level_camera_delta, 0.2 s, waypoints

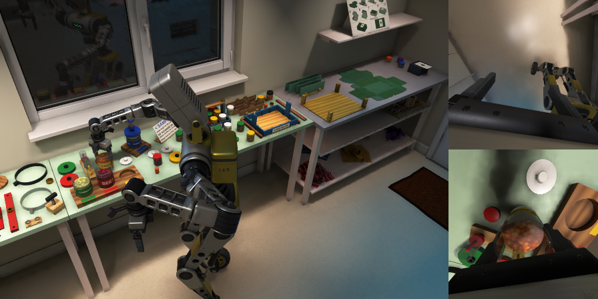R -637 1220 1471, 1 100 0, 93 -1 -37, 83. L -263 972 764, 0 100 0, -4 0 100, 110. Base. Camera 1307, 1 62 79, 100 -1 0

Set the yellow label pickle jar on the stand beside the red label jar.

R510468494500500501490 L501500500500500500500 B500500500
